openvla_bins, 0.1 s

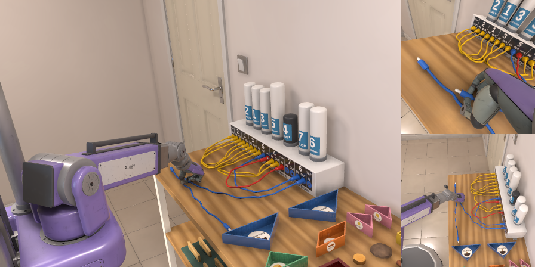R -48 200 1559, -15 85 51, 77 -22 60, 0, tips 17 36 105, 20 56 102, 7 33 79, -8 30 72, -17 30 62. Base. Camera 767, -11 -92 -38

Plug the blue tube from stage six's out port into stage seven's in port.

128 127 127 128 128 128 0 128 128 128 127 127 129 128 128 127 128 128 127 128 128 128 128 128 128
